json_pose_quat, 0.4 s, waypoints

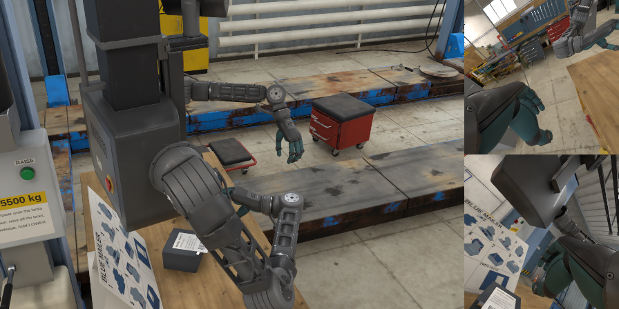R 240 26 1018, -61 50 -62, -48 39 79, 32, tips 15 23 124, 21 71 125, 4 71 126, -12 72 122. L 576 165 1050, -9 -1 -100, -12 99 0, 43, tips 15 -18 124, 21 -76 126, 4 -76 126, -13 -77 122. Base. Camera -262 -973 1879, 41 76 -51, 88 -48 1
{"right": {"position": [0.240, 0.026, 1.018], "rotation": [0.187, 0.384, -0.813, -0.396], "gripper": 0.032, "thumb": [0.015, 0.023, 0.124], "index": [0.021, 0.071, 0.125], "middle": [0.004, 0.071, 0.126], "ring": [-0.012, 0.072, 0.122]}, "left": {"position": [0.576, 0.165, 1.050], "rotation": [0.045, 0.061, -0.997, 0.001], "gripper": 0.043, "thumb": [0.015, -0.018, 0.124], "index": [0.021, -0.076, 0.126], "middle": [0.004, -0.076, 0.126], "ring": [-0.013, -0.077, 0.122]}, "base": [0.000, 0.000, 0.000]}

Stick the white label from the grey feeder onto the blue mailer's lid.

{"right": {"position": [0.241, 0.001, 0.922], "rotation": [0.185, 0.381, -0.814, -0.397]}, "left": {"thumb": [0.015, -0.018, 0.125], "ring": [-0.013, -0.076, 0.122]}}
